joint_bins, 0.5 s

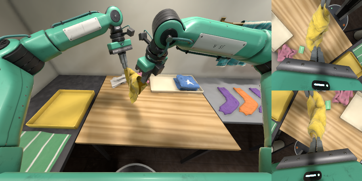R joints 110 32 -80 119 -79 88 50, 469 -39 1090, 24 20 -95, 64 -77 1, 3. L joints 106 24 -85 80 120 -100 -79, 590 59 1093, -23 -19 -95, -63 78 -1, 2. Torso joints 539. Base. Head 0 43. Camera 138 0 1335, 73 0 -69, 0 -100 0

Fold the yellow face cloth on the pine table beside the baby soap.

129 129 128 129 129 129 130 4 127 128 129 128 129 128 129 5 128 128 128 128 128 128
